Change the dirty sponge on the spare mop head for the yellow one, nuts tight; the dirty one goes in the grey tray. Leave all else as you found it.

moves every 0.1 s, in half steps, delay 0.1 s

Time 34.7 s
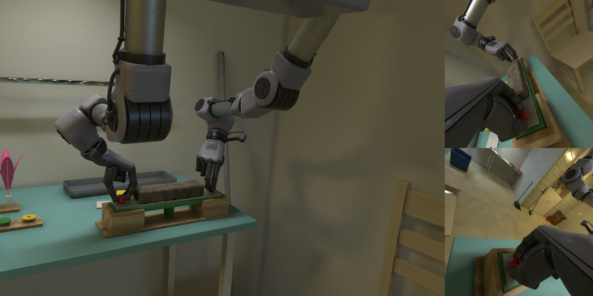C511 R497582520494600493496493400017t515531624i522563626m505562625r488541558l473538553e533506482 L437582482501600508434507425017t515469624i522437625m505438625r488459557l473462553e466516404

R496498499500398498500m500488495l500501499 L502502500502398502500m500515493l500499499
R498498500500434498500t502524492i499487496m500489495r500501499 L502500500502436502500
Rt502524491l500501499 Lt505469487r500499500l500499499
Rt502526491m500488495r500501500l500501499 Ll500499499
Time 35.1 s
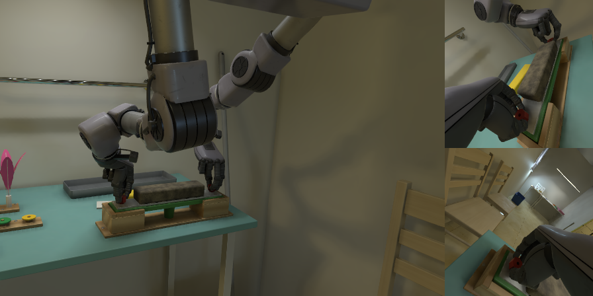C511 R497581520499600491553493415017t515530625i522563626m505562625r488542556l472539551e518495487 L438582482496600508487507401017t515469624i522437625m505438625r488458556l473461552e484516396

hold
Rt502520493i499489496m500491496 Lt503476492i499513496m500511495
Rt501507498i500496499m500497499 Lt501492498i500504499m500504499
R498498500t500499500i500501500m500500499 L500498500t500500499i500499500m500499500
R498496500500502500500m500501500r500499500 L500496500500502500500t500500499
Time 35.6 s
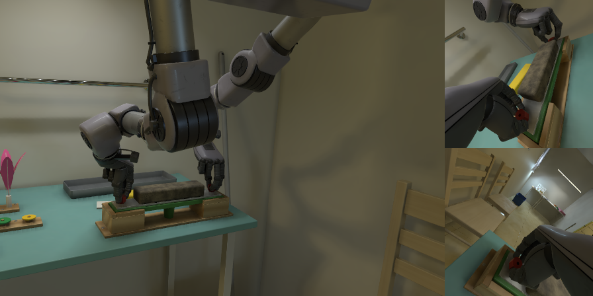C511 R497581520500600491553493415019t515529624i522563626m505563626r488543556l472540551e518495487 L438582482495600508487507401018t515470624i522436625m505437626r488457556l472460551e485516396

R500492500500510500500t500499500i500501500 L500494500500510500500t500500499i500499500
R502488500500536500500m500501500 L498488502500536500500t500499500m500499500
R502486500500566500500t500498500i500503500m500503500 L498484502500566500500t500502500i500497500m500497500
R502488500500592500500t500494499i501506499m500506499r500499503l500499503 L498486502500592500500t500506501i501494500m500493500r500501503l500501503
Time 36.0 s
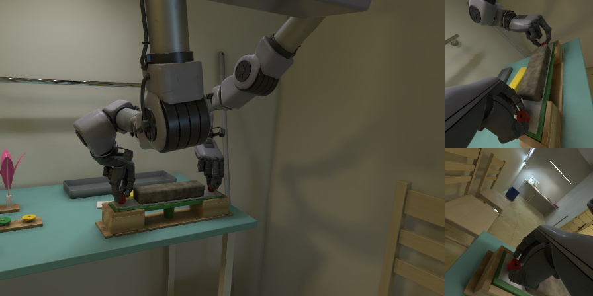C511 R497579520498600492536493407022t515527625i522565626m505564626r488542556l472540551e520497486 L438580482497600508469507405022t515472624i522435625m505435626r488457556l472460551e482516396

R502494498500606500500t500495500m500506500r500499505l501498505 L498492500498606500500m500495500r500501505l500501504
R502498498500614502500t500498500i500503500r500499505l501498506 L496496499498614500500t500503500i500498500r500501505l500501504
R502500498500616502500r500499506l500499505 L496498501500616498500r500501505l500501505
R503500496500614502500r500499505l500500504 L498500502498614498500r500501504
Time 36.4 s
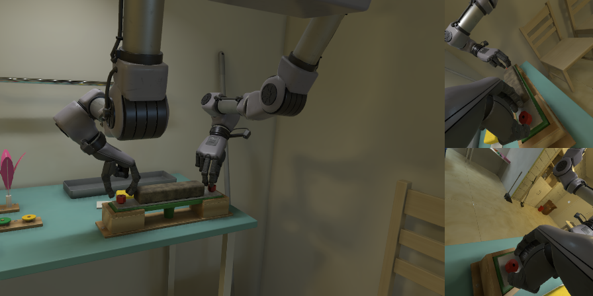C511 R497578520494600497459494409033t515523624i523571625m505570625r489541561l473538556e537509478 L437579482502600508411506456032t515477624i523430625m505431625r488458561l473461555e464516408

R501502494500614502500 L498500500498612500500r500501504l500501503
R501504496500618502500m500501500r500500502 L500500502498616500500m500498500
R498504498502616502500 L500502502498614500500m500499500l500500501
R496506497502608502500 L502504502498606502500
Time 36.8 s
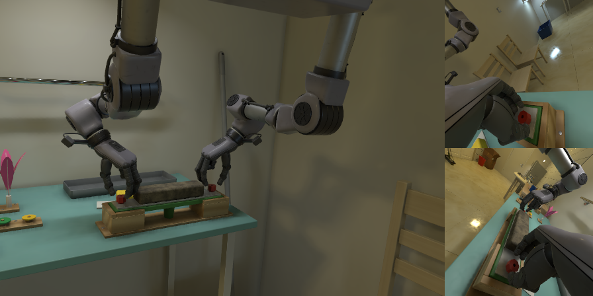C511 R497578520493600503404494472032t515523625i523571626m505570625r489540566l473538559e555516460 L437579483508600503408506537032t515477624i523430625m505430625r489459566l473462559e456506432

R499510496502596502500 L502508500498596502500
R500514498502566500500 L502510502498568502500
R498514500502536500500 L500510502498536502500
L500508502500516502500
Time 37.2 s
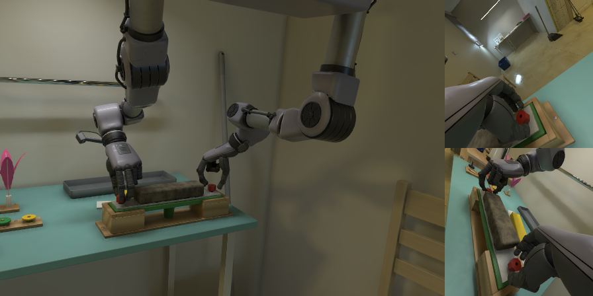C511 R497580519495600506405494530032t515523625i523571626m505570625r489540566l473538559e554516441 L437581483509600498444507583032t515477624i523430625m505430625r489459566l473462559e457496448

R500504498502504500500
hold
hold
Rt500502500i500497500m500498500 L500500500498498500500t500499500i500502500m500502500
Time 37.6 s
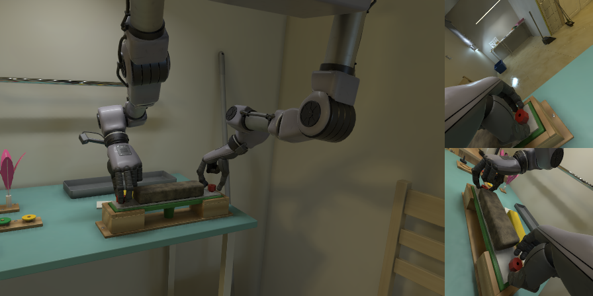C511 R497581519495600507406493534032t515523625i523571626m505570625r489540566l473538559e554516439 L437582483508600497448507585032t515477624i523430625m505430625r489459566l473462559e458494450

Rt500506500i499494500m500494500 L500498498t500496500i499505500m500506500
R500500500500498500500i499494500m500491500 L498498498500498500500t500492500i499505500m500509500
R500502500t500505500i499493500m500495500 Lt500490500i499506500m500505500
Rt500499500i499494500m500495500 L500500500500498500500t500500501i499506500m500505500
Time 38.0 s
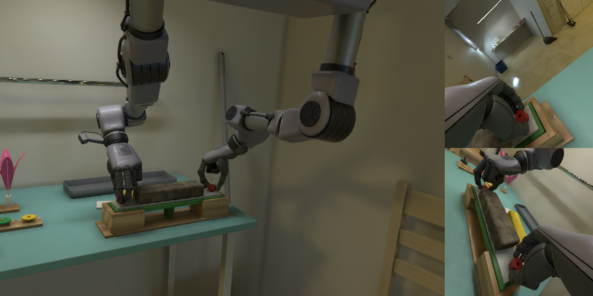C511 R497581519495600507406493533022t515528625i522565626m505564626r489540566l473538559e554516439 L437581482508600497446507584022t515472624i522435626m505436626r489459566l473462559e457494450

R500500500500492500500t501515496i499492498m500493497r500500499l500500499 L500500500500492500500t501494498i500504499m500505498
R502500500500454498500t503531488i499486494m500487493r500500497l500500497 L500502500500456500500t502478492i499511496m500512494r500500498l500500498
R504502503500414498500t505542479i498481491m500482490 L500502500500416500500t504463484i499517493m500517491r500500497
R501500504500394500500t505539481r500500497 L500500498500394500500t505461481i499518492m500519490l500500497
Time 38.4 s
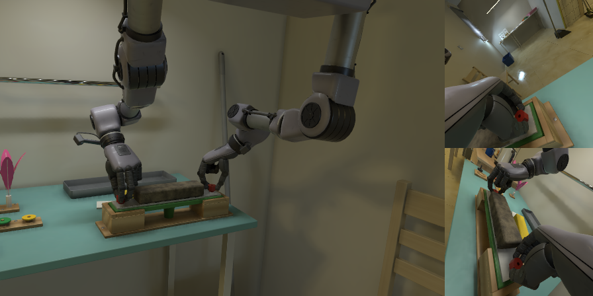C511 R497582519495600506401494510018t515530624i522562625m505563625r489540564l473538557e555517442 L437582482508600499428507570018t515471624i522438625m505437625r489459565l473462558e456496447

R502498502498392500500t505539481i498480492m500480490r500500497l500500498 L500500498500392500500t505461481i498520492m500521490r500500497
R499500504498388500500l500500498 L502500498502388498500r500500497l500500498
R499500504498388500500r500500497l500500498 L502500500502390498500m500522489l500500498
R498500502498388500500t503536482i498480492m500482491l500501498 L502500500502390498500t505463482r500500497l500500498
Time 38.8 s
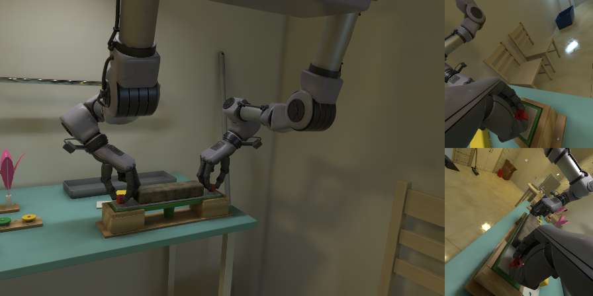C511 R497581520492600501424494435016t516531624i522562625m505562625r489540561l473538555e552515465 L437582482506600505400506496016t514469624i522438625m505437626r489459561l473462556e456509427

R498500502498388498500t502534485i498481493m500483492r500501497l500501498 L502502502502390500500t506465484i499518493m500520490l500499498
R496500501498388498500t502533485i499482493l500501498 L502502502500388502500t506467485i499517493r500499497l500499498
R496500501498390498500t502532486i499483494m500483492r500501498l500501498 L502500502500390502500t505472489i499515495m500518492l500499498
R496500499498388498500t502531487i499484494m500484493r500501498 L500502502502388500500t504469487i499516494m500519491r500499498l500499498
